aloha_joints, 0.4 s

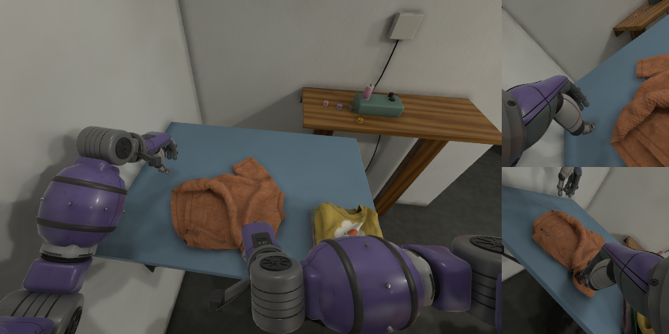R joints 73 25 -99 127 4 -92 87, 341 33 42, 8 2 -100, 96 27 8, 0, tips 13 53 120, 23 50 126, 3 47 125, -13 47 122. L joints 36 24 3 104 25 -73 1, 547 300 85, 13 -1 -99, -99 3 -13, 33, tips 15 -23 124, 21 -71 125, 4 -70 125, -13 -71 122. Torso joints 459. Base. Head 8 48. Camera 152 11 544, 66 9 -74, 14 -99 0
[0.628, 0.420, 0.056, 1.813, 0.429, -1.268, 0.024, 0.34, 0.015, -0.023, 0.124, 0.021, -0.071, 0.125, 0.004, -0.070, 0.125, -0.013, -0.071, 0.122, 1.272, 0.432, -1.722, 2.224, 0.075, -1.599, 1.521, 0.00, 0.013, 0.053, 0.120, 0.023, 0.050, 0.126, 0.003, 0.047, 0.125, -0.013, 0.047, 0.122, 0.459, 0.000, 0.000, 0.000, 0.139, 0.836]

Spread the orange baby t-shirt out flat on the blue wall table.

[0.662, 0.410, 0.034, 1.745, 0.424, -1.228, 0.006, 0.34, 0.015, -0.023, 0.124, 0.021, -0.071, 0.125, 0.004, -0.071, 0.125, -0.013, -0.070, 0.122, 1.272, 0.432, -1.722, 2.224, 0.074, -1.599, 1.521, 0.00, 0.021, 0.083, 0.099, 0.018, 0.022, 0.110, 0.006, 0.034, 0.118, -0.013, 0.048, 0.122, 0.459, 0.000, 0.000, 0.000, 0.139, 0.836]
